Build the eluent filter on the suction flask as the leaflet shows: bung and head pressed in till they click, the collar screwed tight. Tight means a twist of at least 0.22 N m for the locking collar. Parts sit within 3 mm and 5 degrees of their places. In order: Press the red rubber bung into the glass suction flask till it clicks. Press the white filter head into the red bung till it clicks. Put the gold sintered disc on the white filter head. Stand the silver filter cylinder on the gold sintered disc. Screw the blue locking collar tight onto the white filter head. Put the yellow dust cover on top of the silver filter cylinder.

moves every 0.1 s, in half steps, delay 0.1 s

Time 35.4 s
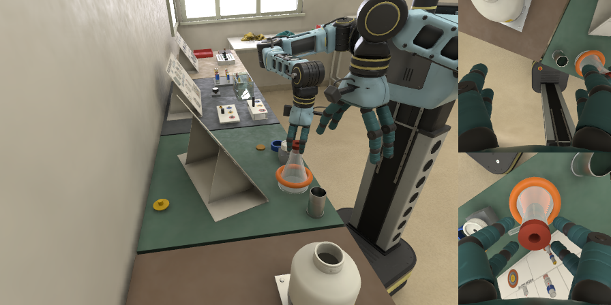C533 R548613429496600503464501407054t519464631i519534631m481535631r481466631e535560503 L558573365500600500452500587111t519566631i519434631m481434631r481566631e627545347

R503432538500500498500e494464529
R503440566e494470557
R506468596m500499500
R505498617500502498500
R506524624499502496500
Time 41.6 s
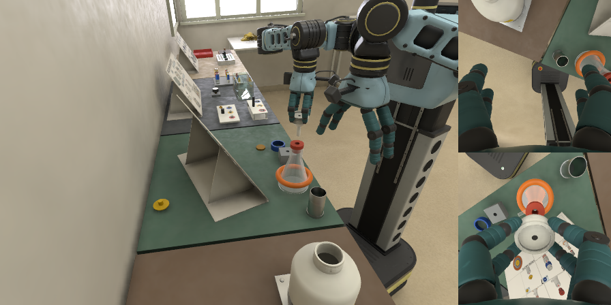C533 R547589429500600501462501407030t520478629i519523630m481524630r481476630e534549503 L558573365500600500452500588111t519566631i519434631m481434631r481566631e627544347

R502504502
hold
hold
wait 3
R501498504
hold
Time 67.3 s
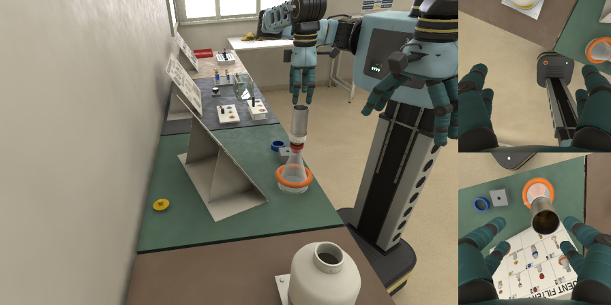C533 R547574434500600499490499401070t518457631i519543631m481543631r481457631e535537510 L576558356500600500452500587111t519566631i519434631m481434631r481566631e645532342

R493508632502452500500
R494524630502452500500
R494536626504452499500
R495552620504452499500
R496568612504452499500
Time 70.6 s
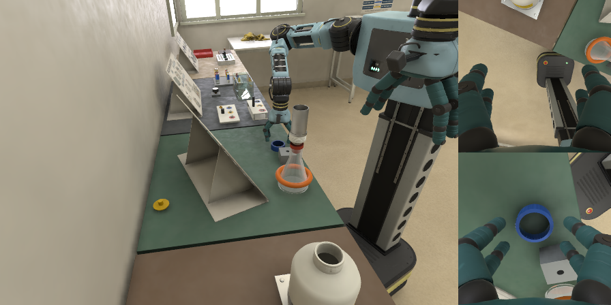C533 R544643491500600500596500473070t518457631i519543631m481543631r481457631e556559560 L576558357500600500452500587111t519566631i519434631m481434631r481566631e645532342

R502538500e488510486
R502532500e488506486
R502520502
hold
hold
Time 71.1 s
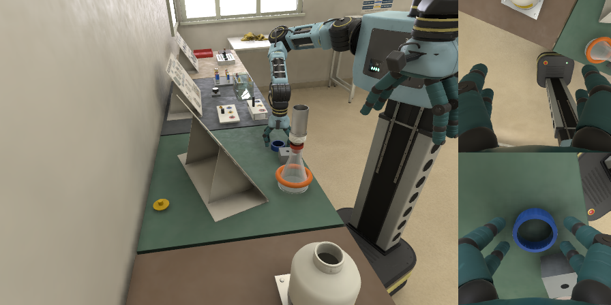C533 R544650491500600500596500473070t518457631i519543631m481543631r481457631e554560558 L576558357500600500452500587111t519566631i519434631m481434631r481566631e645532342

hold
Rt500506500i500494500m500494500r500506500 Lt500494500i500506500m500506500r500494500
Rt500512500i500488500m500487500r500512500 Lt500488500i500512500m500512500r500488500
Rt500512500i500488500r500512500 Lt500488500i500512500m500512500r500488500
Rt500512500i500488500m500488500r500512500 Lt500489500i500511500m500511500r500489500
Rt500504500i500495500m500496500r500504500 Lt500493500i500507500m500507500r500493500
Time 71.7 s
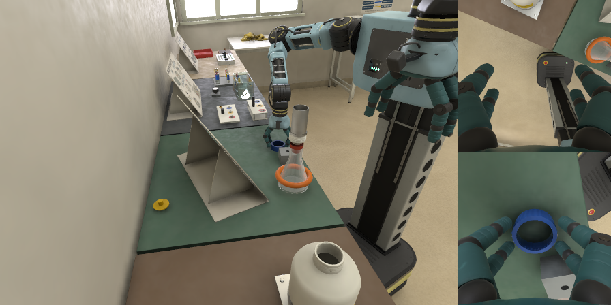C533 R544650491500600500596500473052t518467631i519535631m481534631r481465631e554560558 L576558357500600500452500587096t519556631i519444631m481444631r481557631e645532342

Rt500508498i500487497m500486497r500513497 Lt500492500i500513501m500513501r500487501
Rt500520494i500469490m500469490r500530490 Lt500497500i500503500m500503500r500497500
Rt500530488i500456479m500455479r500544479
Ri500456479m500456478r500543479 Lt500487500i500518499m500518499r500481499
Lt500499500i500500499m500500499r500500499
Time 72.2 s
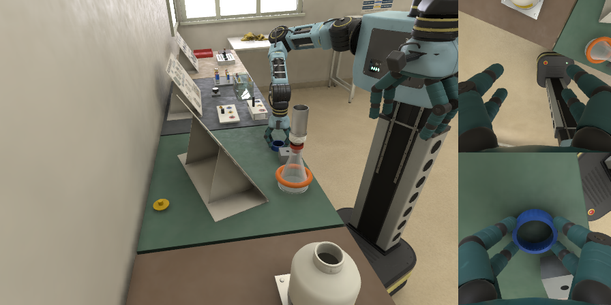C533 R544650491500600500596500473042t519472630i519530631m481530631r481471631e554560558 L576558357500600500452500587077t519547631i519453632m481453632r481547632e645532342

Ri500457478m500456478 L502500502t500490499i500515499m500515499r500485499
L501508510503492495500t500506499i500492499m500492499r500508499e492492503
R502494500 L499516518506484489500t500505500e487484508
R502470500500492500500 L495522525510478484500t500507500i500491500m500491500e481480511
R500440500500484500500 L496524527512474482500r500505500e479482511
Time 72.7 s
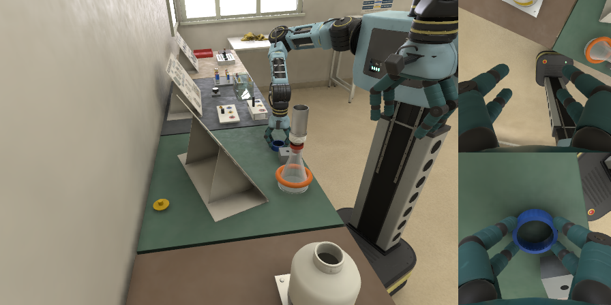C533 R544650491500600500596500473041t519472630i519530631m481530631r481472631e554560558 L576559358503600502448500586069t519543631i519458631m481458631r481541631e645531343

R499408496500472500500 L496524527514474482500e477490509
R501388494500462500500 L498524527514472484500
R502378488500456500500 L498524527514474486500
R504376483500452500500 L498526527514474486500
R505376477500452500500 L498526527516474486500
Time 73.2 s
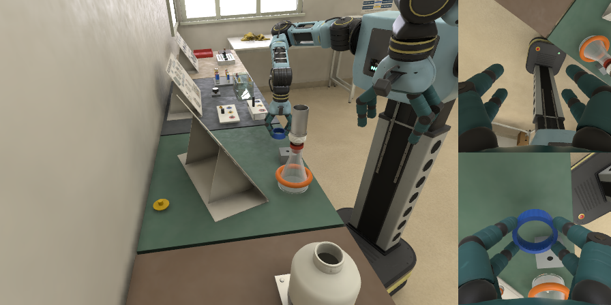C533 R544632490500600500600500493041t520472630i519530631m481530631r481472631e557555562 L574565364514598512433500574076t519546631i519454631m481454631r481546631e640529345

R504378471502452500500 L496526527516474486500
R505380463502452500500 L496526527516474486500
R506382455502452498500 L498526527516474488500
R506386447500452498500 L498526527518474487500
R507390438500452498500 L498526527519474489500
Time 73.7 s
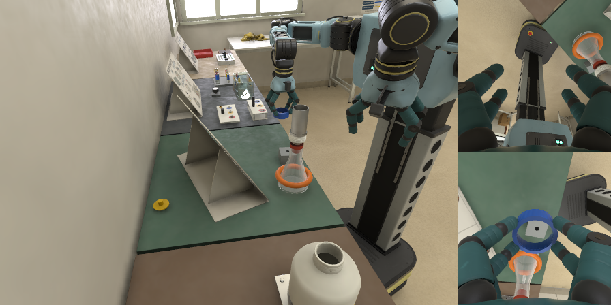C533 R544607483500600500596500527041t520472630i519530631m481529631r481472631e554551559 L573570370520594527420500561076t519546631i519454631m481454631r481546631e637532345

R508394428500452500500e442468421 L498524527519474489500
R507400420500452500500 L498526527519472489500
R507408410500452500500 L497526525521472491500e503514495
R508416404500452500500 L497526525521474491500e505514495
R509424396500452500500 L499524524521474493500e509518493
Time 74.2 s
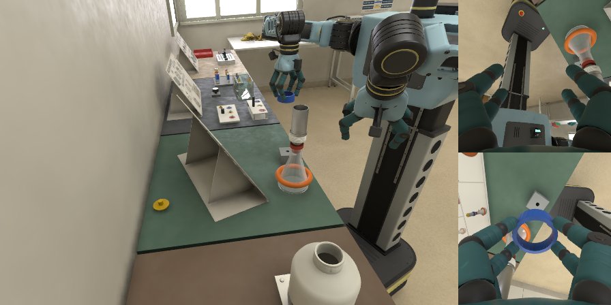C533 R545585468500600500582500558041t520473630i519530631m481529631r481472631e542545543 L572576376521588543410500544076t519546631i519454631m481454631r481546631e637536344

R511432393500452500500 L500526526521474493500
R512438389498452500500e479456384 L500526526521474493500
R512444387498452500500e489456384 L498526527521472495500
R510458387498454500500e498462385 L500526526521472495500e517532492
R511474391498456500500e504474390 L500526528522474497500
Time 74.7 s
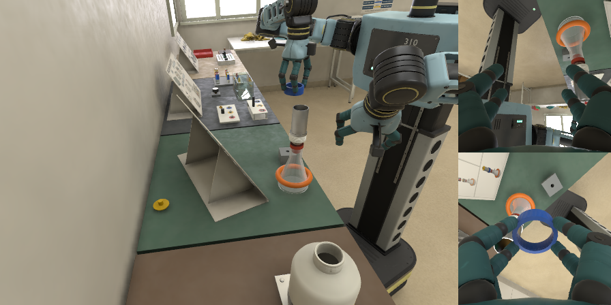C533 R546572448501600501560499580041t520473630i519530631m481529631r481472631e536536518 L572581381517580558404500528076t519546631i519454631m481454631r481546631e639540342

R508502416498464502500 L500526526522474497500
R506524445496470503500i501457479m501456478r501542479 L498526529522474497500
R502528473i501457479m501456478r501542479 L498526529520472499500
Rt498527490i501457479m501456478r501542479 L498526531520474499500
Ri501457478m501456477r501542479 L498526531520474501500
